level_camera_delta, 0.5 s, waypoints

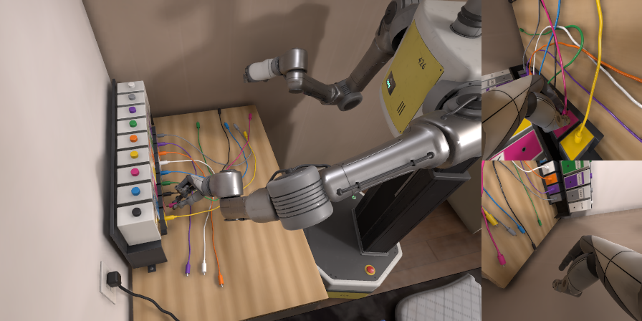R 83 784 1005, -14 74 66, -98 0 -21, 11, tips 15 31 134, 16 70 136, 7 47 80, -11 44 71. L -171 907 512, -77 51 -38, 22 -34 -91, 1, tips 16 -38 135, 18 -62 136, 7 -49 67, -11 -47 60. Base. Camera 966, 4 79 61, 100 -4 0

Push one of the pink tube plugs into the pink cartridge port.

R500500500t500500500i500500500m500500500r500500500 L493500500500500500499t502484495i503516494m500500500r500500500 B500500500
